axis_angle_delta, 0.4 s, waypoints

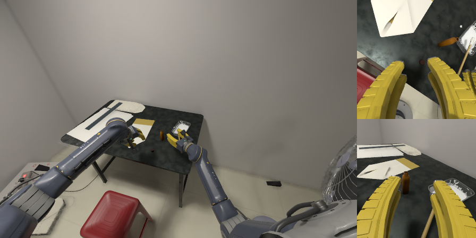R 729 -237 125, 96 23 -17, 24 -97 0, 58. L 736 -14 151, 45 -31 -84, 10 -92 39, 42. Camera 101 -31 768, 74 -28 -62, -36 -93 0

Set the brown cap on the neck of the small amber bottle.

right position: 1.6 0.6 -1.7; rotation: 0.23 0.73 -0.64 0.6; gripper: 5.7
left position: 2.3 -7.3 -6.6; rotation: 0.67 0.00 -0.75 32.6; gripper: 4.1
